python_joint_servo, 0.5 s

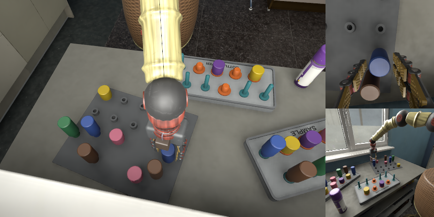R joints -24 50 20 53 0 56 19, 737 319 104, 0 0 -100, -9 100 0, 58. Torso joints 337. Base. Camera 932 406 711, -46 -22 -86, -37 93 -4
arm.servo_j([-0.424, 0.873, 0.351, 0.921, -0.002, 0.984, 0.333])
arm.gripper.move(0.058)
torso.move(0.337)
base.move(0.000, 0.000, 0.000)

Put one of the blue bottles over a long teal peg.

arm.servo_j([-0.424, 0.881, 0.357, 0.920, -0.001, 0.968, 0.333])
arm.gripper.move(0.039)
